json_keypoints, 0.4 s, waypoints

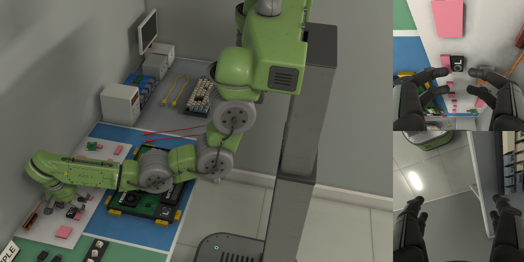R 139 -613 80, 0 0 -100, 96 -27 0, 126, tips 18 -74 147, 18 74 147, -18 74 147, -18 -74 147. L 562 270 39, -1 -33 -94, 100 -4 0, 31, tips 18 23 131, 18 -24 130, -18 -24 130, -18 23 131. Base. Camera -48 1121 1109, 18 -77 -62, -97 -25 2
{"right": {"points": [138.9, -613.5, 200.4, 68.1, -593.9, 80.6, 209.0, -632.6, 80.2], "thumb": [18.4, -73.8, 146.7], "index": [18.4, 73.7, 146.7], "middle": [-18.4, 73.7, 146.7], "ring": [-18.4, -73.7, 146.7]}, "left": {"points": [563.3, 309.0, 152.9, 587.8, 268.8, 39.5, 536.6, 270.6, 39.4], "thumb": [18.2, 23.4, 130.7], "index": [18.4, -23.8, 130.3], "middle": [-18.4, -23.7, 130.2], "ring": [-18.4, 23.4, 130.8]}, "base": [0.0, 0.0, 0.000]}

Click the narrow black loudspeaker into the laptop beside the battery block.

{"right": {"points": [138.8, -613.3, 200.5, 68.3, -593.7, 80.6, 209.1, -632.4, 80.4], "ring": [-18.4, -73.6, 146.7]}, "left": {"points": [562.2, 307.5, 133.9, 586.7, 267.2, 20.5, 535.5, 269.1, 20.4], "index": [18.4, -23.9, 130.2], "middle": [-18.4, -23.9, 130.2], "ring": [-18.4, 23.3, 130.9]}, "base": [0.0, -0.1, 0.000]}
